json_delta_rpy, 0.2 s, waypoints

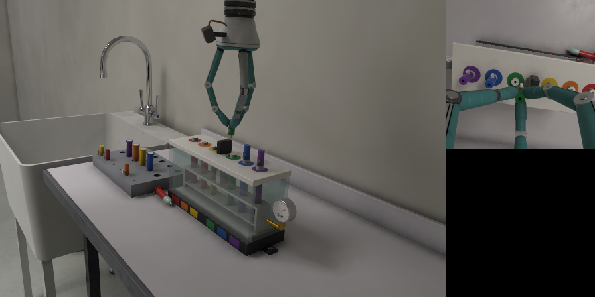R 505 -468 233, 0 1 -100, 59 81 1, 7, tips 0 -10 198, 8 5 198, -9 5 199. Base. Camera -109 -895 411, 77 56 -30, 60 -80 5

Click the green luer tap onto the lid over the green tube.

{"arm": {"position": {"x": 0.5, "y": -9.0, "z": -24.3}, "rotation": {"roll": -0.4, "pitch": -0.2, "yaw": -0.1}, "grip": 0.00, "thumb": {"thumb_x": 0.0, "thumb_y": 12.8, "thumb_z": -4.7}, "index": {"index_x": -14.0, "index_y": -12.0, "index_z": -7.0}, "middle": {"middle_x": 15.0, "middle_y": -11.0, "middle_z": -7.0}}, "base": {"forward": 0.0, "left": 0.1, "turn_left": 0.0}}
